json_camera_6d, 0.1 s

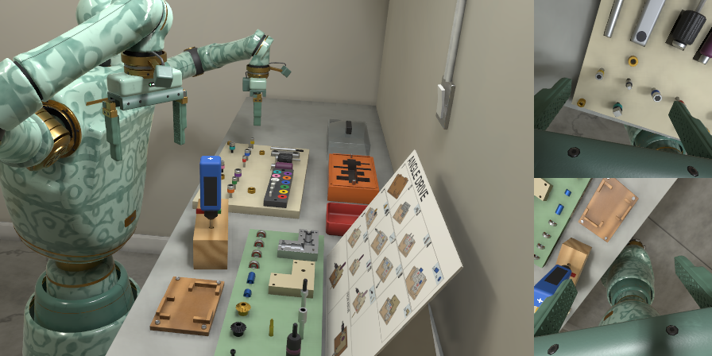R -196 -56 901, -3 91 40, -73 25 -64, 110. L -30 -189 1641, -3 92 40, 3 40 -92, 110. Base. Camera 631, 4 -91 -40
{"right": {"position": [-0.196, -0.056, 0.901], "rotation": [0.686, 0.315, -0.656, -0.727, 0.254, -0.638], "gripper": 0.110}, "left": {"position": [-0.030, -0.189, 1.641], "rotation": [0.999, 0.019, 0.038, 0.027, 0.401, -0.916], "gripper": 0.110}, "base": [0.000, 0.000, 0.000]}

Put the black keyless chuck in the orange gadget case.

{"right": {"position": [-0.196, -0.057, 0.901], "rotation": [0.686, 0.314, -0.656, -0.727, 0.253, -0.639], "gripper": 0.110}, "left": {"position": [-0.030, -0.189, 1.641], "rotation": [0.999, 0.018, 0.037, 0.027, 0.399, -0.916], "gripper": 0.110}, "base": [0.012, -0.012, -0.087]}
